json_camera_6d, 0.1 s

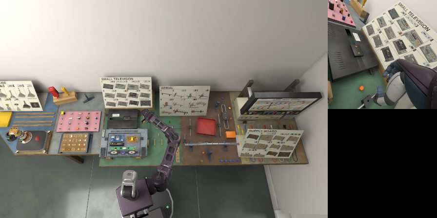R -165 64 1736, -1 44 90, -50 -78 37, 15, tips 14 20 90, 14 59 91, 5 37 62, -8 34 55, -18 33 50. Base. Camera 2472, 1 -43 -90
{"arm": {"position": [-0.165, 0.064, 1.736], "rotation": [-0.866, 0.446, -0.228, -0.500, -0.781, 0.373], "gripper": 0.015, "thumb": [0.014, 0.020, 0.090], "index": [0.014, 0.059, 0.091], "middle": [0.005, 0.037, 0.062], "ring": [-0.008, 0.034, 0.055], "little": [-0.018, 0.033, 0.050]}, "base": [0.000, 0.000, 0.000]}

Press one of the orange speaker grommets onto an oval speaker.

{"arm": {"position": [-0.165, 0.064, 1.736], "rotation": [-0.866, 0.446, -0.228, -0.501, -0.781, 0.373], "gripper": 0.016, "thumb": [0.014, 0.020, 0.090], "index": [0.014, 0.059, 0.091], "middle": [0.005, 0.037, 0.063], "ring": [-0.008, 0.033, 0.055], "little": [-0.018, 0.033, 0.051]}, "base": [0.000, 0.000, 0.000]}
